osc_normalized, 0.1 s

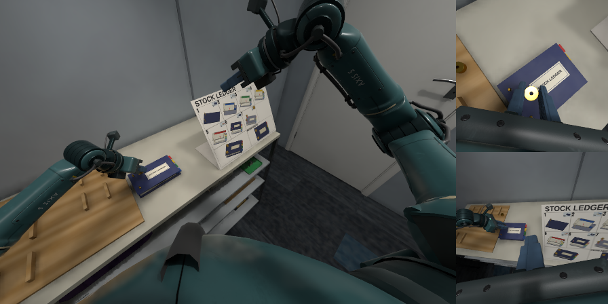R 487 -96 372, 55 56 -62, 72 -70 1, 0. L 534 233 73, 47 -17 -87, -34 -94 0, 23. Base. Camera 109 -17 521, 70 -15 -70, -21 -98 0

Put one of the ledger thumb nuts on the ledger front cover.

[0.000, 0.000, 0.000, 0.000, 0.000, 0.000, 1.00, -0.016, 0.073, -0.022, -0.002, -0.003, 0.063, 0.75, 0.000, 0.000, 0.000]
